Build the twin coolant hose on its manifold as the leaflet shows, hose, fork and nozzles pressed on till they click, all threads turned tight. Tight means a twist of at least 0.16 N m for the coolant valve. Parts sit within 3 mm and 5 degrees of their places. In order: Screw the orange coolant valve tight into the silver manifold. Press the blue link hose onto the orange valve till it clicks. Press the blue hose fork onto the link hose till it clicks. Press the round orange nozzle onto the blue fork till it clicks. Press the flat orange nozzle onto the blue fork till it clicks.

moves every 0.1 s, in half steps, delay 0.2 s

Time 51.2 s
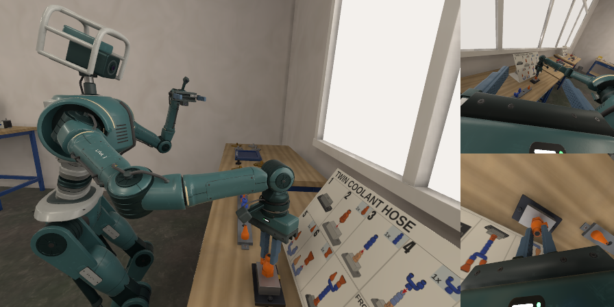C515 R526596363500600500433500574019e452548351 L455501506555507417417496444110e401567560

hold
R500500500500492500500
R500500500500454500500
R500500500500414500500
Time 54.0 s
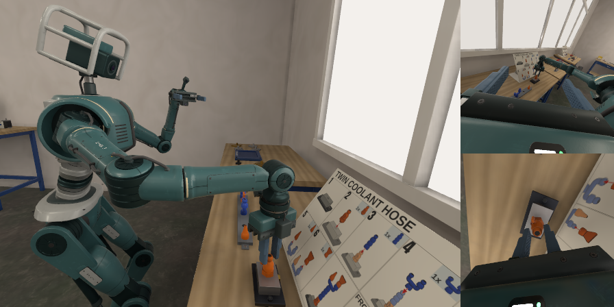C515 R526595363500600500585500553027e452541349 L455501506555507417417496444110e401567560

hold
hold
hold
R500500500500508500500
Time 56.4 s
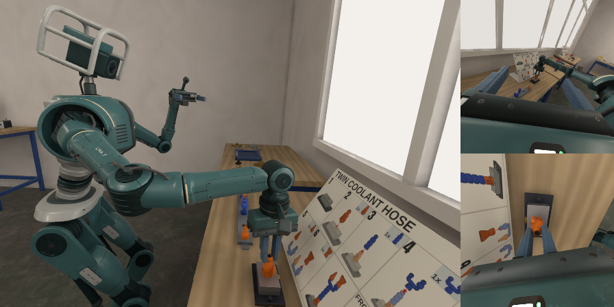C515 R526596363500600500401500483018e452546350 L455501506555507417417496444110e401567560

R500500500501608502500
R500500500501600502500
R500500500500564500500
hold
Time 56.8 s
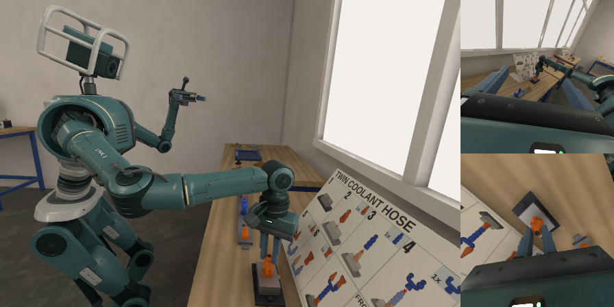C515 R526596363500600500420500561018e452547351 L455501506555507417417496444110e401567560

hold
hold
R500500500500500500510
R500500500501500502509
hold
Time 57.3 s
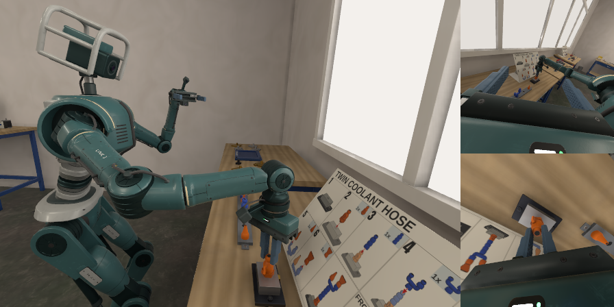C515 R526596363500600500433500574018e452548351 L455501506555507417417496444110e401567560

R500500500500500500500
R500500500499478498513
R500500500500436500500
R500500500500406500500
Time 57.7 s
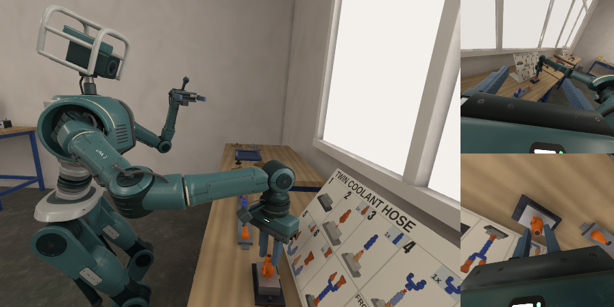C515 R526596363500600500433500574027e452547351 L455501506555507417417496444110e401567560

R500500500500398500500
R500500500500398500500
R500500500500398500500
R500500500502396499500
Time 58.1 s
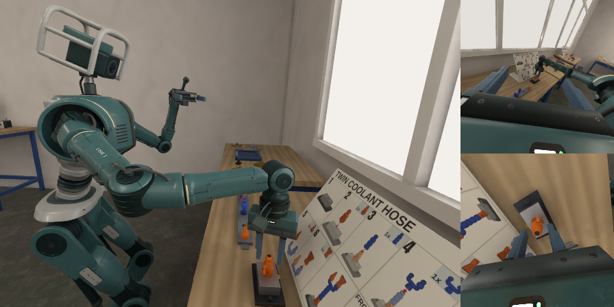C515 R526596363500600500402500522040e452546351 L455501506555507417417496444110e401567560

R500500500502396499500
R500500500500396500500
R500500500500396500500
R500500500502398499500
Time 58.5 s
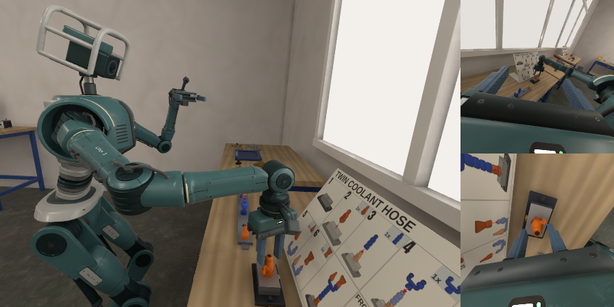C515 R526596363500600500410500456040e452545350 L455501506555507417417496444110e401567560

R500500500502396499500
R500498500500396500500
R500500500500396500500
R499500498500396500500
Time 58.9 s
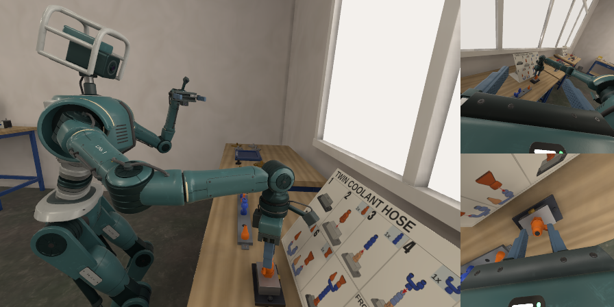C515 R526596363500600500477500403040e452544350 L455501506555507417417496444110e401567560

R500500497500398500500
R500504500500414500500
R501510502502438499500
R500520500502462499500
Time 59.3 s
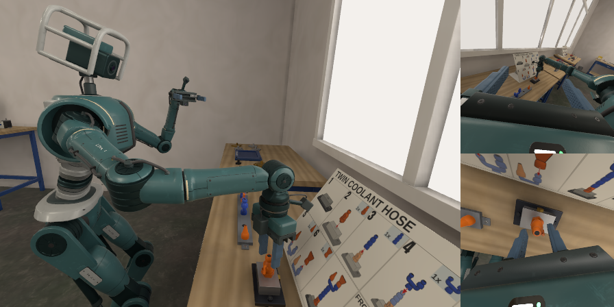C515 R526596363500600500552500415040e452543349 L455501506555507417417496444110e401567560

R500532500500476500500
R500536500500488500500
R500532500
R500520500
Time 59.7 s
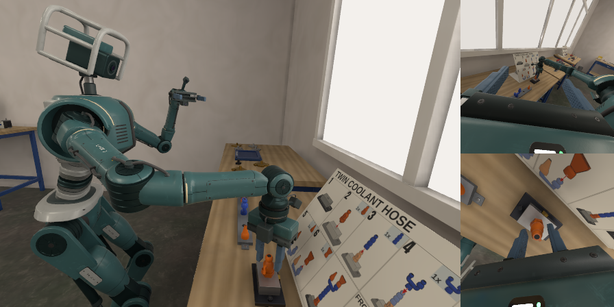C515 R526600363500600500578500438040e452544350 L455501506555507417417496444110e401567560

R500508500
R500502500
R500500500500500500460
hold
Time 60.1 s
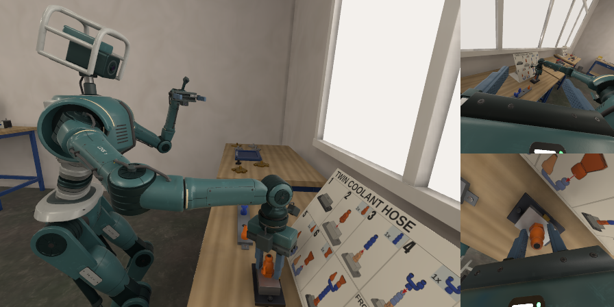C515 R526605363500600500579500439040e452545350 L455501506555507417417496444110e401567560

hold
hold
R500500500
hold
